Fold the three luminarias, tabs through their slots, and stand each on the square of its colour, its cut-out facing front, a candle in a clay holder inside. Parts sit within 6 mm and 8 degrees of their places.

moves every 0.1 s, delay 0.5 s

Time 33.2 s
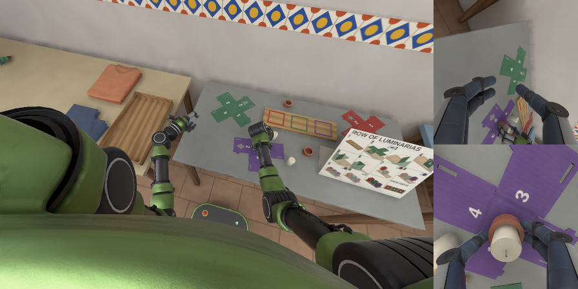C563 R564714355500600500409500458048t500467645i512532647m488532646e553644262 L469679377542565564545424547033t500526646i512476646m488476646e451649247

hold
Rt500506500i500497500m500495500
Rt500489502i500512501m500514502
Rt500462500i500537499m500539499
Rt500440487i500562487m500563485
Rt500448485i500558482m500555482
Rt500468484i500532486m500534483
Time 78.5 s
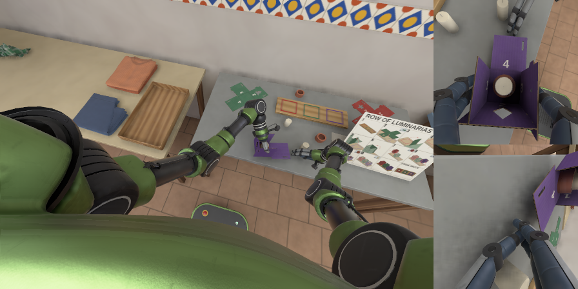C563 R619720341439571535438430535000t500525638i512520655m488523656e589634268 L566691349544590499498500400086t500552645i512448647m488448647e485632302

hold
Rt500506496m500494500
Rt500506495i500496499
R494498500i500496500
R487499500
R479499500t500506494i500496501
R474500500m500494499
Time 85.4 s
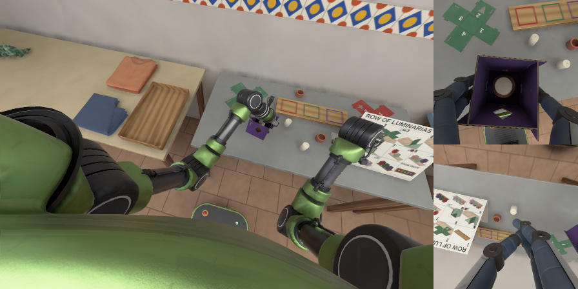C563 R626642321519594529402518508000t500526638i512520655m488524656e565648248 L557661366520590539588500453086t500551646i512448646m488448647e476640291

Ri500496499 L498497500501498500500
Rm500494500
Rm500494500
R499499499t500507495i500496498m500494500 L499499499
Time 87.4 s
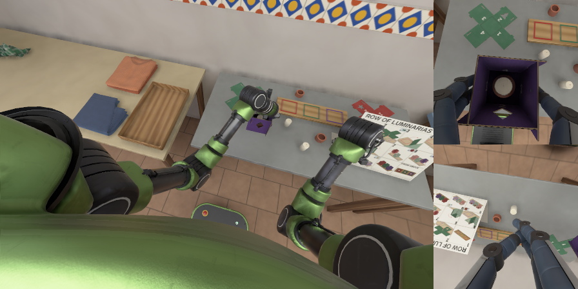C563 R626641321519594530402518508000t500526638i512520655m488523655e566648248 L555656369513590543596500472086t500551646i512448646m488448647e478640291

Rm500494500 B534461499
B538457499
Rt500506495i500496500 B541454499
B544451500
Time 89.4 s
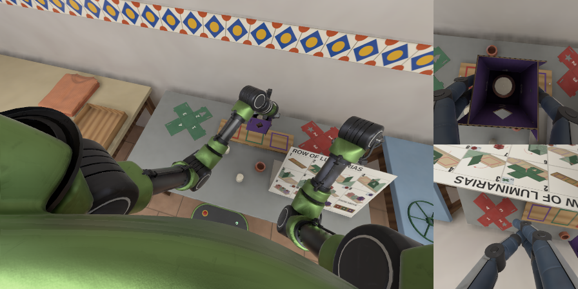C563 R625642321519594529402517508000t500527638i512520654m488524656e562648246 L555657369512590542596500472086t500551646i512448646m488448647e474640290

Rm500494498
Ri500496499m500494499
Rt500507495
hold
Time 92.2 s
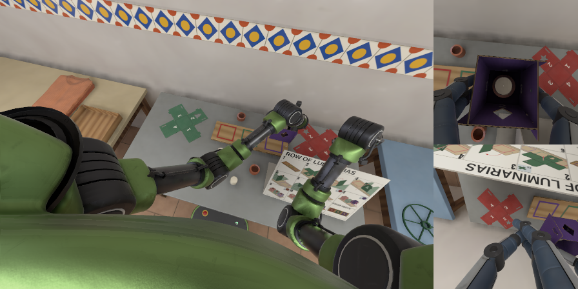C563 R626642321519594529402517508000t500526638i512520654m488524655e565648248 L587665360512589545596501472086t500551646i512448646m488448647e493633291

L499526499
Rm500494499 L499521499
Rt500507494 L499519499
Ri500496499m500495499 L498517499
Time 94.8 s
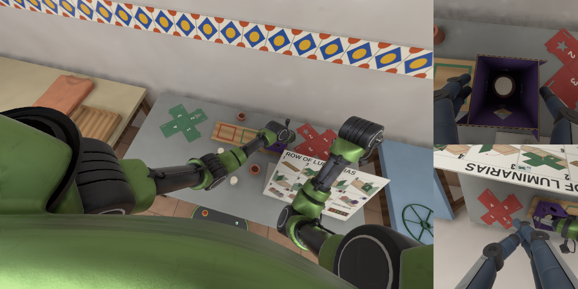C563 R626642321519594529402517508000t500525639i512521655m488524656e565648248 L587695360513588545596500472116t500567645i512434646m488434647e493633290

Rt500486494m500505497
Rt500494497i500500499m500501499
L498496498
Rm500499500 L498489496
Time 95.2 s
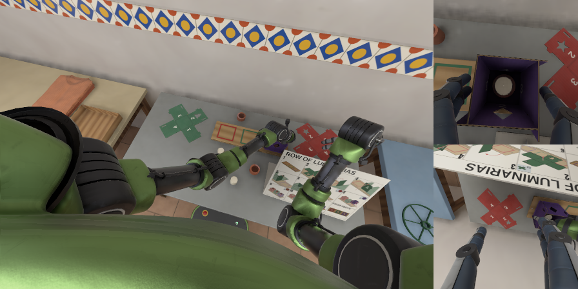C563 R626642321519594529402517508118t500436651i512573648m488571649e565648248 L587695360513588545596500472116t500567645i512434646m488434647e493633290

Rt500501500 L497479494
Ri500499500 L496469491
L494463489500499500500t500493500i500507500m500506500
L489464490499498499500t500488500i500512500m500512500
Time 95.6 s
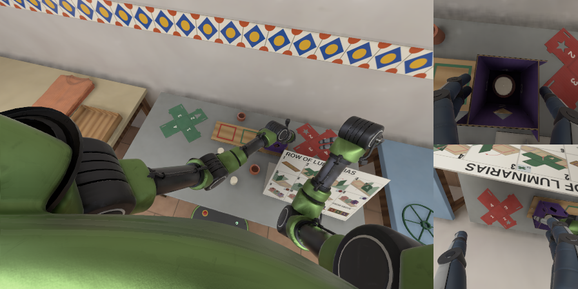C563 R626642321519594529402517508126t500423646i512575646m488576646e565648248 L587695360513588545596500472116t500567645i512434646m488434647e492633290

Rm500499500 L479471493498496497500t500488500i500512500m500512500
L463481500496493494500t500489500i500512500m500512500
R496499501500499500500t500507500i500492501m500493501 L447491504494491492500t500488500i500512500m500512500
R489500505501497500500t500512500i500487501m500488500 L436497507493488490500t500488500i500512500m500512500
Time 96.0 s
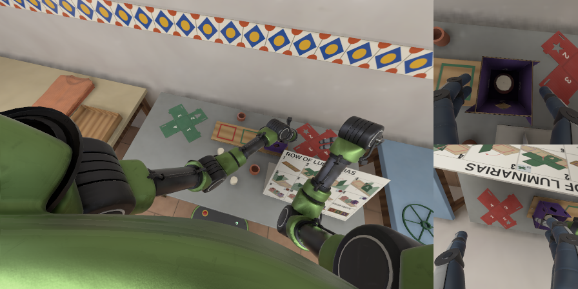C563 R626642321519594529402517508126t500424646i512574646m488575646e565648248 L586686357513588545596500472113t500566646i512435646m488435647e490635288

R479501511501494501500i500487500m500488500 L431499508492487489500t500488500i500512500m500512500
R467502518502491501500t500510499i500489499m500490499 L429500509492487489500t500488500i500512500m500512500
R457503524503488502500t500510499i500490499m500489499 L429500509492487489500t500488500i500512500m500512500
R447505529504485502500t500511500i500488500m500489500 L429501509493487489500t500488500i500512500m500512500
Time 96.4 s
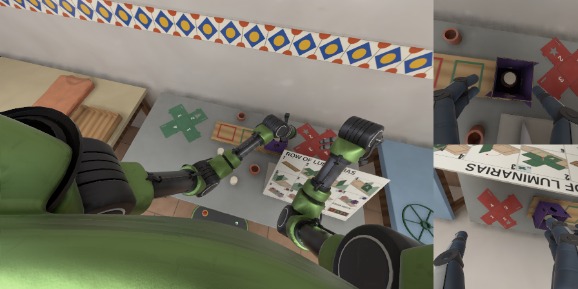C563 R626642321519594530402517508126t500426646i512573646m488573647e565648248 L576679356515589542597493478084t500551646i512450646m488450647e481641285

R442507530504482502500t500512500i500487500m500488500 L429501509493486489500t500495500i500504500m500504500
R439510526503481503500t500512500i500487500m500487500 L429500509493486489500t500495499i500504499m500504499
R439515518501480503500t500511500i500495500m500489500 L429500509492486489500t500495500i500505500m500505500
R440521509499479503500t500505500i500495500m500495500 L430500508492487489500
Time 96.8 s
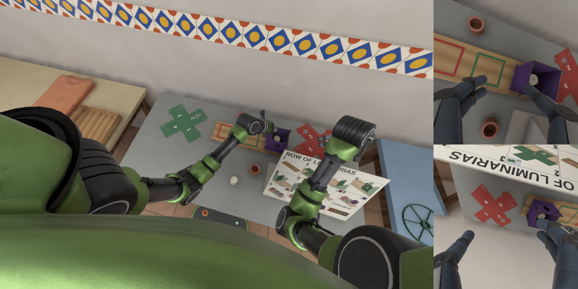C563 R617643327515593533401516499100t500440646i512556646m488558647e563648248 L553679360521591536598479494055t500536646i512464646m488464647e466647278

R441525501497478502500t500505500m500497500 L430501508492487489500m500504500
R442529494496477502500i500496500m500497500 L430501508493487489500t500496499i500502500m500503500
R442531490495477502500t500501500i500498500m500499500 L430501509493486489500t500499500m500501500
R442533488495477502500t500501500 L430501509493486489500m500501500
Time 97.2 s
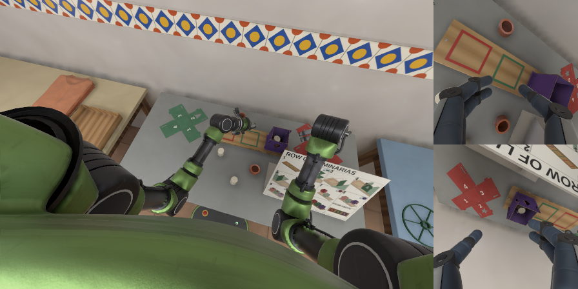C563 R597646336505592538403514479072t500454646i512543646m488543646e559649245 L530679363528590532593466512040t500529645i512471646m488471646e454650269

R442533486495477502500 L433501508493487490500t500501500
R444534484496477501500 L440501507493489491500t500501500
R445534481496477502500 L450501506494490492500
R445535476496477502500 L462500505495492494500
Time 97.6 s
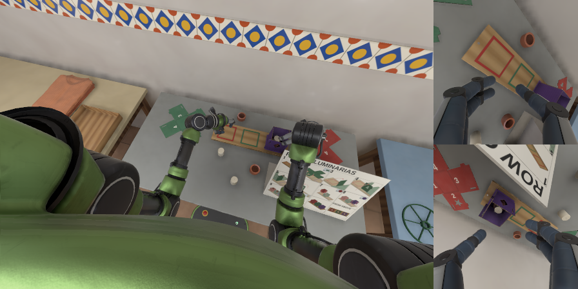C563 R577655336494594533412511454064t500458646i512540646m488540647e556650236 L506679366536589529585456530032t500524645i512475646m488475647e450650262

R446535472497477502500 L474500503
R447536468498477502500 L486500501499497499500
R449537465498478503500
R453539462499479504500
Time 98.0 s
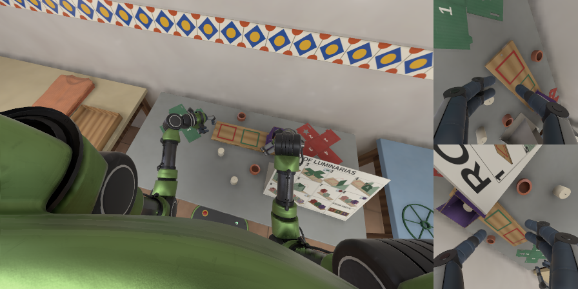C563 R558667331485596525427507432064t500459646i512540646m488540647e556650226 L485680369543586527574449545033t500525645i512475646m488475647e449650260

R458539461500481505500 L500499499500500500500
R466538462500483505500
R473533467500486505500
R481526474501490504500
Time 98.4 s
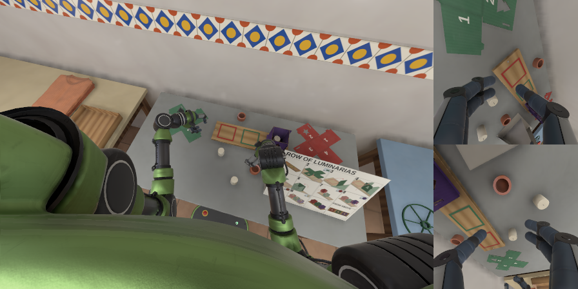C563 R541678323479596518445503416064t500459646i512540646m488540647e557649218 L479680370544585527570448549033t500525645i512475646m488475647e449650261

R487518482501494503500
R493509490501497502500
hold
R499500498
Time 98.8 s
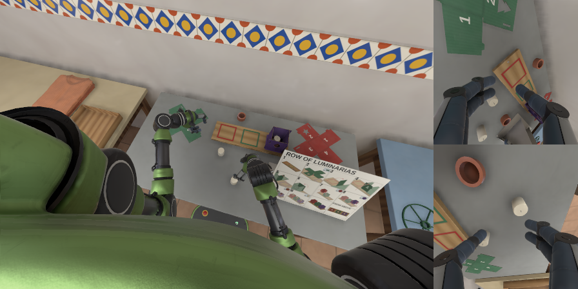C563 R527691310471595511465501406064t500459646i512540646m488540647e562647207 L478680370544585527570448549033t500525645i512475646m488475647e449650261

hold
hold
hold
hold
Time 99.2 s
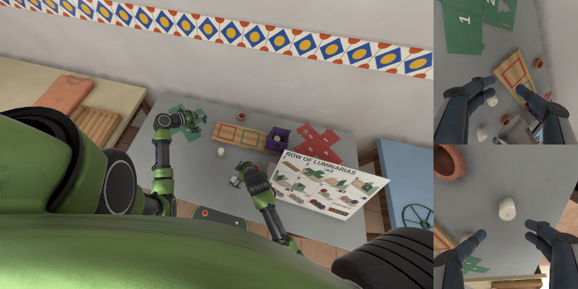C563 R523697305468594510472500404064t500459646i512540646m488540647e566645201 L478680370544585527570448549033t500525645i512475646m488475647e449650261

R501500499
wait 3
R500506498
R501512497
R501519496
R502522495
R501524496
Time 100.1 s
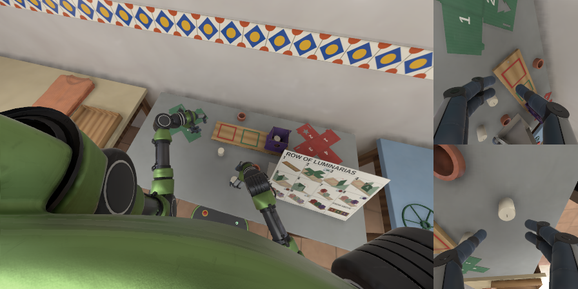C563 R523697305467594510472500404064t500459646i512540646m488540647e566645201 L478680370544585527570448549033t500525645i512475646m488475647e449650261

R501523497
R501520498
R500517499
R500511499
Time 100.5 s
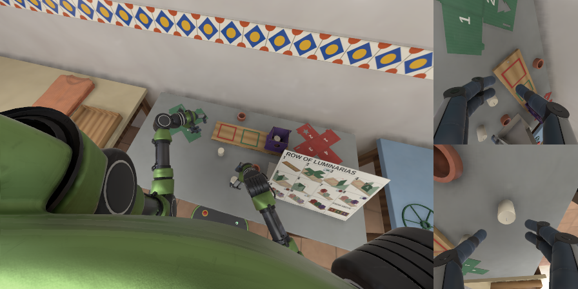C563 R523701304467594510472500404064t500459646i512540646m488540647e566645201 L478680370544586527570448549033t500525645i512475646m488475647e449650261

hold
hold
hold
Rt500504500i500496500m500496500
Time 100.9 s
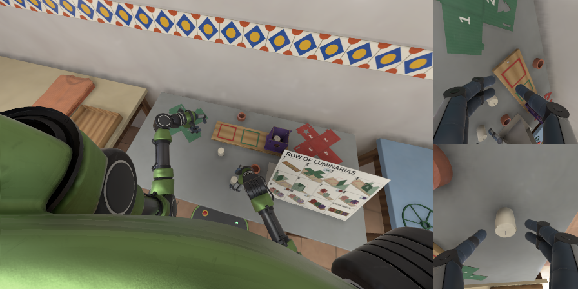C563 R523708303467594510472500404064t500459646i512540646m488540647e566645201 L478680370544586527570448549033t500525645i512475646m488475647e449650261

Rt500512500i500488500m500488500
Rt500512500i500488500m500488500
Rt500512500i500488500m500488500
Rt500512500i500488500m500488500
Rt500503499i500498500m500498500
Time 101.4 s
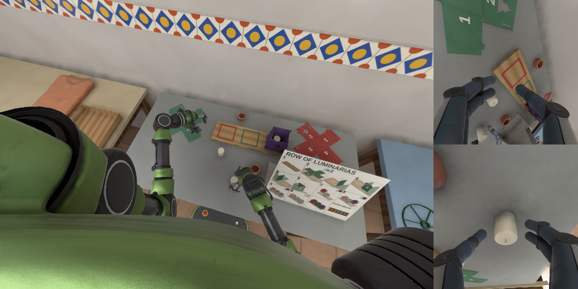C563 R523711303467594510472500404064t500459646i512540646m488540647e566645201 L478680370544586527570448549033t500525645i512475646m488475647e449650261

Rt500506498i500496499m500496499
Rt500509497i500494498m500494498
Ri500492498m500493498
Rt500509498i500492498m500493498
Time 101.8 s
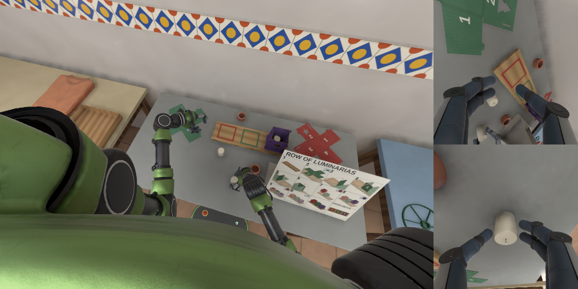C563 R523711303467594510472500404041t500470646i512529647m488529647e566645201 L478680370544586527570448549033t500525645i512475646m488475647e449650261

Rm500492498
Ri500492498
hold
Rt500507498i500493498m500494498
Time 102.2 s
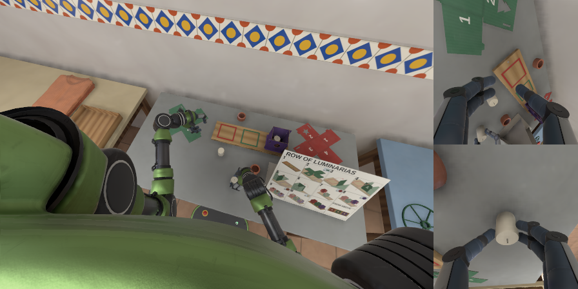C563 R523711303467594510472500404031t500476645i512525646m488524646e566645201 L478680370544586527570448549033t500525645i512475646m488475647e449650261

Rt500505499i500494499m500495499
R500495499
R500487499
R500476499
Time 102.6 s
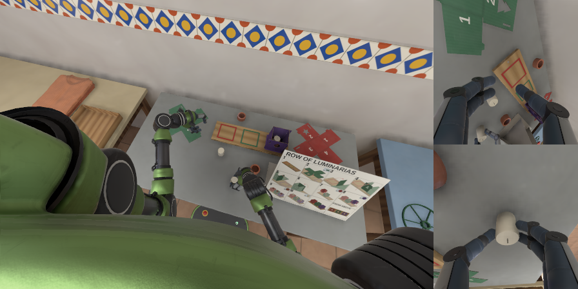C563 R523711303467594510472500404031t500476645i512524646m488524646e566645201 L478680370544585527570448549033t500525645i512475646m488475647e449650261

R500465499
R503460500499502500500
R509463501499506500500
R517472503499511500500
R524483505498516500500
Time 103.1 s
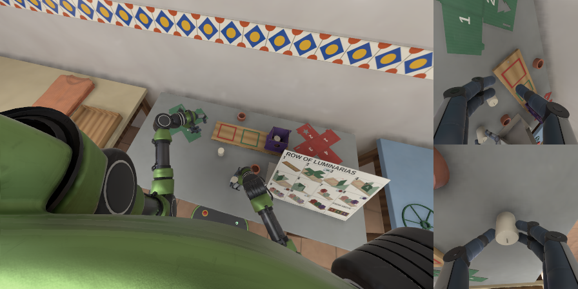C563 R523708303467594510472500404031t500476645i512524647m488524646e566645200 L478680370544586527570448549033t500525645i512475646m488475647e449650261

R530492506498519499500
R532496507498521499500
R532497507498521499500
R530497507498520499500t500507498i500494498
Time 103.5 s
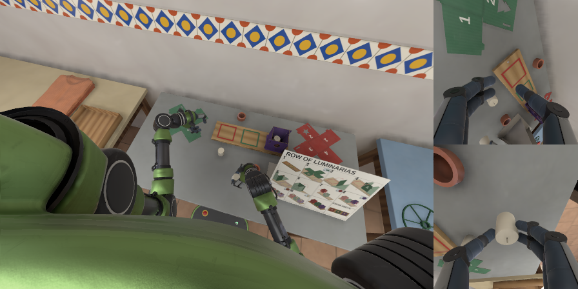C563 R525697304468594511468500405031t500476645i512524647m488524646e566645200 L478680370544585527570448549033t500525645i512475646m488475647e449650261

R525498506498517499500t500508498i500493498m500494499
R519499504499514499500t500507498m500495499
R513499502499509499500t500506498i500495498m500496499
hold
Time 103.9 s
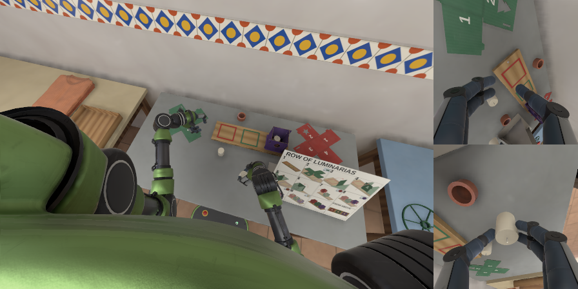C563 R535694306471594515448498415031t500476645i512524647m488524646e564645199 L478680370544585527570448549033t500525645i512475646m488475647e449650261

R503499500
hold
hold
hold
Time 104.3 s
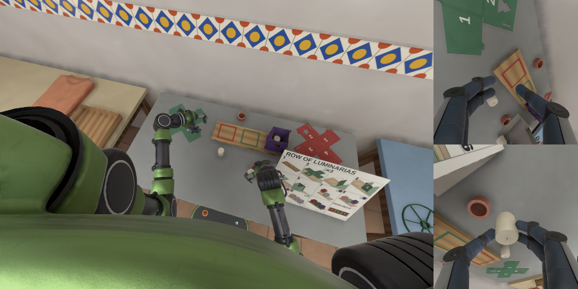C563 R543693308474595519433496426031t500476645i512524646m488523646e561645200 L478680370544586527570448549033t500525645i512475646m488475647e449650261

B501503500
B503511500
B506522500
B509534500
B512544501
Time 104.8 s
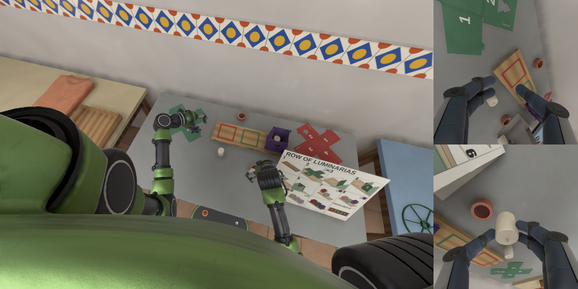C563 R545693309475595519431496428031t500476645i512524646m488524646e560645201 L478680370544586527570448549033t500525645i512475646m488475647e449650261

L496501501 B515553501
B517559501
B518562500
B518563500
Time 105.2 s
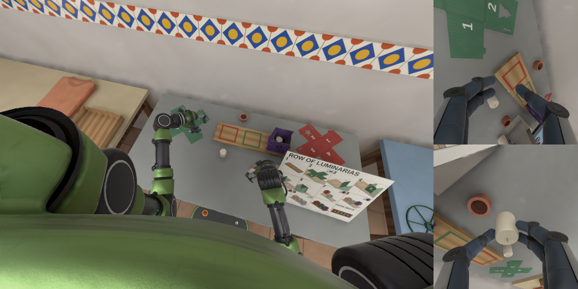C563 R543693309475595519431496428031t500476645i512524646m488524646e558646202 L477679371544586527570448549033t500525645i512475646m488475647e447650262

B517562500
B516559501
B515553501
B513545501
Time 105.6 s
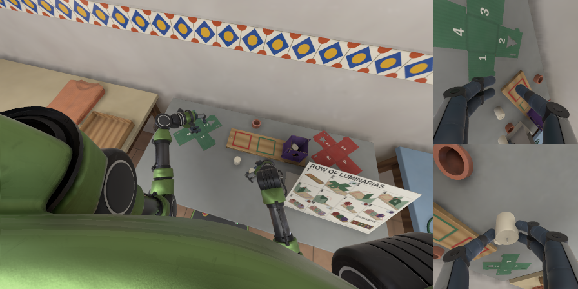C563 R545693309475595519431496428031t500476645i512524646m488524646e560645200 L479680370544586527570448549033t500525645i512475646m488475647e449650261

L502499499 B510535500
B507524500
B503513500
hold
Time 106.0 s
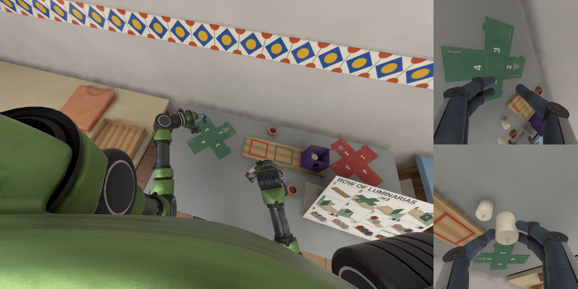C563 R545693308476595519431496428031t500476645i512524646m488524646e563645198 L479680370544585527570448549033t500525645i512475646m488475647e452650259

R502499498501500501500
hold
R499500500
hold
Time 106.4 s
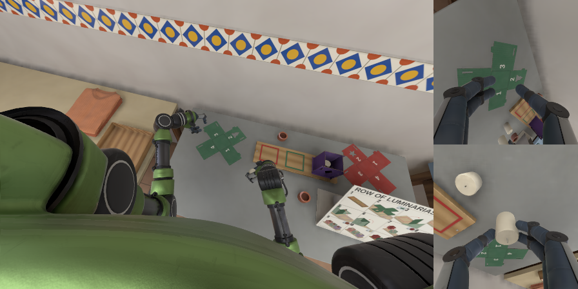C564 R546693308476595518431496428031t500476645i512524646m488524646e562645199 L480680369545585527570448549033t500525645i512475646m488475647e451650259

hold
hold
hold
R501499498
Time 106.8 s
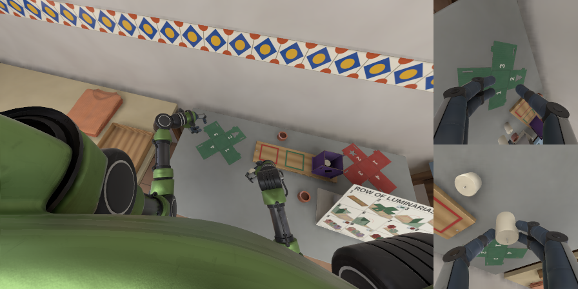C563 R544693309475595519431496428031t500476645i512524646m488524646e560645201 L478680370544586527570448549033t500525645i512475646m488475647e448650261

hold
hold
hold
R504499499500503500500
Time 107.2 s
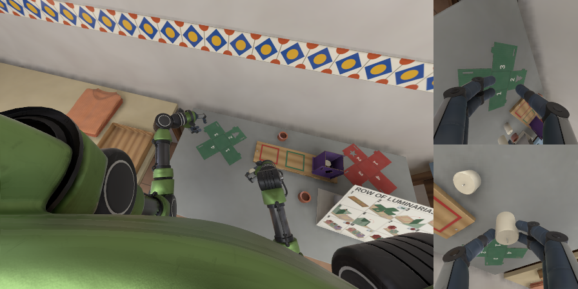C563 R544693308475595519431496428031t500476645i512524646m488524646e561645200 L479680370544585527570448549033t500525645i512475646m488475647e449650261

R510498499500507500500
R518497499500512499500
R525497499500516499500
R530496499501519499500
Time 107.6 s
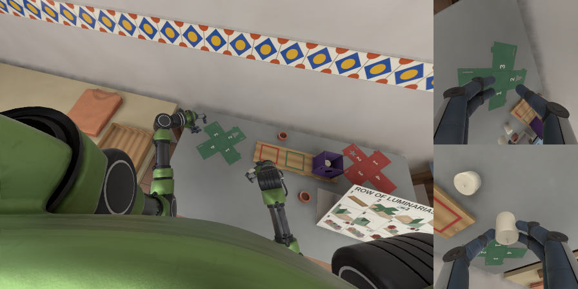C563 R544693309475595519431496428031t500476645i512524646m488524646e560645200 L479680370544586527570448549033t500525645i512475646m488475647e449650261

R533496499501521499500
R535496499501522498500
R535496499500523498500
R535496499500523498500
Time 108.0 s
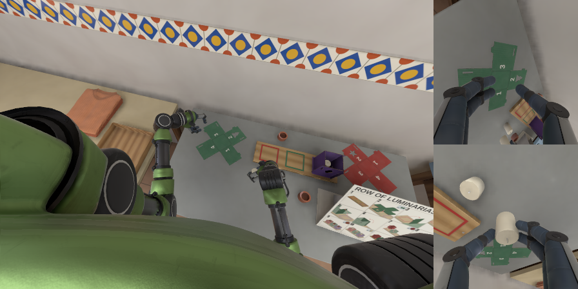C563 R548693309477595521425496434031t500476645i512524646m488524646e560645200 L479680370544585527570448549033t500525645i512475646m488475647e449650261

R535496498500523499500t500505499i500494499m500495498
R534497496500523499500
R534498495500523499500
R533499493500523499500
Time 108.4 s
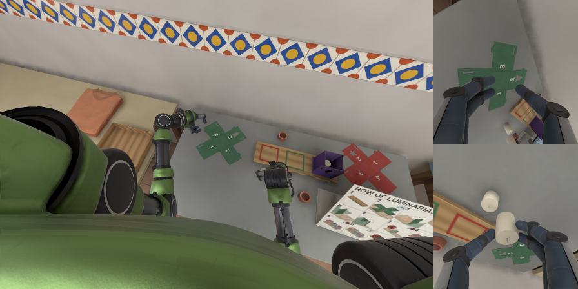C563 R561691309485595527409498458031t500476645i512524646m488524646e556645200 L479680370544585527570448549033t500525645i512475646m488475647e449650261

R533500492500523500500
R533500491500523500500
R533500490499523500500
R533500489499523499500
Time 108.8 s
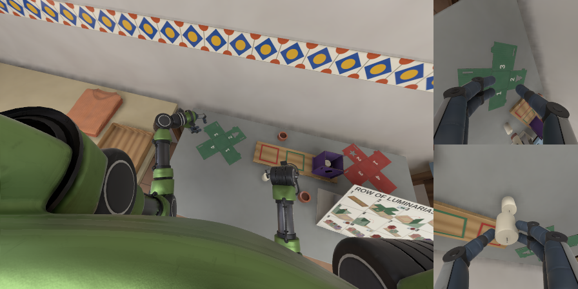C563 R573690308493595530401499483031t500476645i512524646m488523646e553646202 L479680370544586527570448549033t500525645i512475646m488475647e449650261

R532500488500523499500
R531499486500523499500t500507498i500493498m500495499
R531499485500523499500t500506499i500495499m500496500
R531498484500523498500
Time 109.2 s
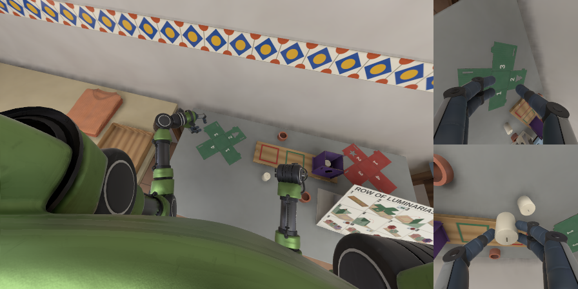C563 R585691306502595531401498510031t500476645i512524646m488523646e551647206 L479680370544585527570448549033t500525645i512475646m488475647e449650261

R531499483500523498500m500496499
R530500482500523498500
R529501481500523498500
R528502479501523498500
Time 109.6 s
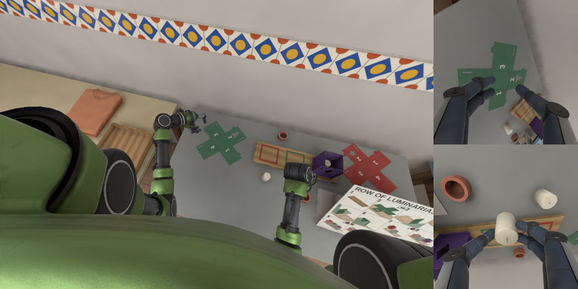C563 R596691301510595529407499537031t500476645i512524646m488523646e549648209 L479680370544585527570448549033t500525645i512475646m488475647e449650261

R526504478501523499500
R524506477501522499500
R521507479501520499500
R517506482500516499500
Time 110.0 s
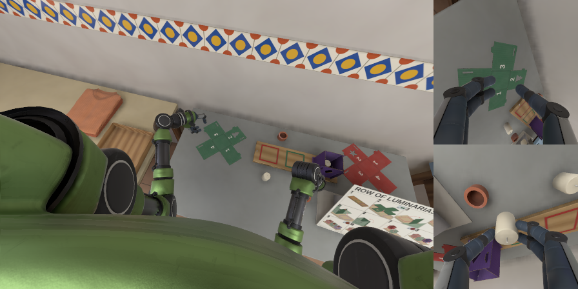C563 R607691295519595526420500560031t500476646i512524646m488523646e548648213 L479680370544585527570448549033t500525645i512475646m488475647e449650261

R512504487500511499500
R507502492500506499500
R503501496500503500500
hold
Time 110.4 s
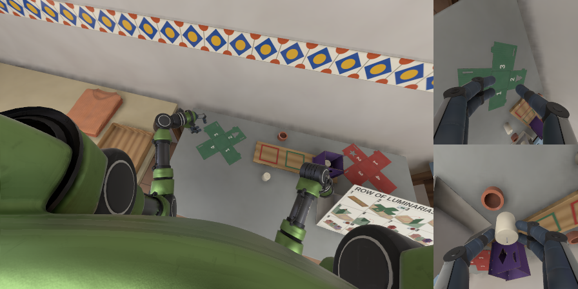C563 R614692289526594522436500577031t500476646i512524646m488523646e547649215 L479680370544585527570448549033t500525645i512475646m488475647e449650261

hold
R495505495
R490510492
R487516489
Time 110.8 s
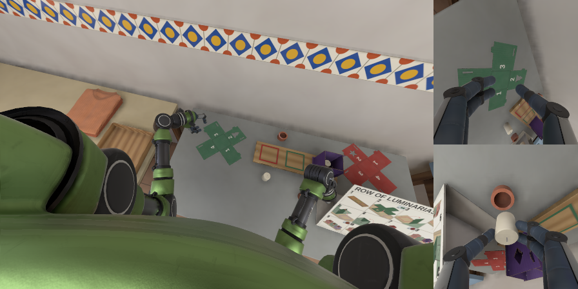C563 R618694285529594518446500584031t500476646i512524646m488523646e547649217 L478680370544586527570448549033t500525645i512475646m488475647e449650261

R488518489
R492519492
R496518496
R498518498
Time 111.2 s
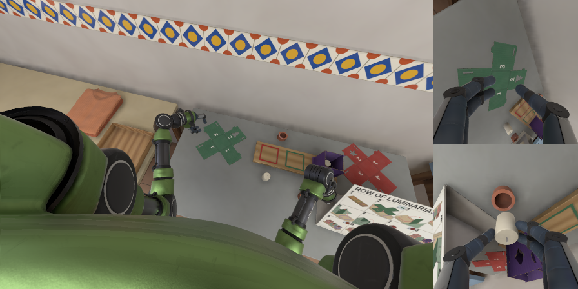C563 R618695284529594518447500585031t500476646i512524646m488523646e547649216 L478680370544586527570448549033t500525645i512475646m488475647e449650261

R499517499
R499516499
R500514499
R500510499
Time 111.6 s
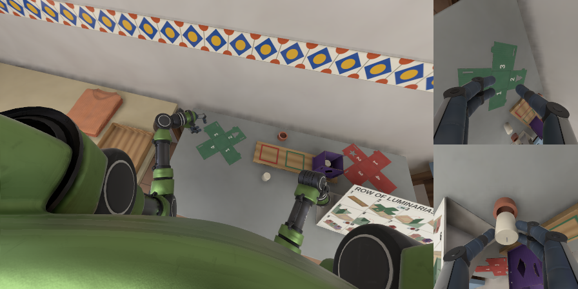C563 R614701281529594518447500585031t500476646i512524646m488523646e545648212 L479680370544585527570448549033t500525645i512475646m488475647e449650261

hold
hold
hold
hold
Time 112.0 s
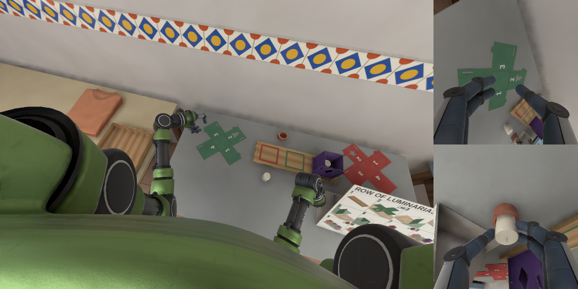C563 R614707281529594518447500585031t500476646i512524646m488523646e545648212 L479680370544586527570448549033t500525645i512475646m488475647e449650261

Rt500503499i500497499m500498499
Rt500501500i500499500m500499500
Rt500498500i500502500m500502500
Rt500497500i500503500m500503500
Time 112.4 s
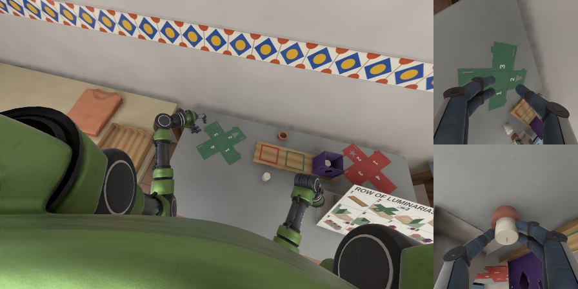C563 R614709281529594518447500585031t500476646i512524646m488523646e545648212 L479680370544586527570448549033t500525645i512475646m488475647e449650261

Rt500496500i500504500m500504500
Rt500492500i500508500m500508500
Rt500485500i500515500m500516500
Rt500482500i500517500m500518500
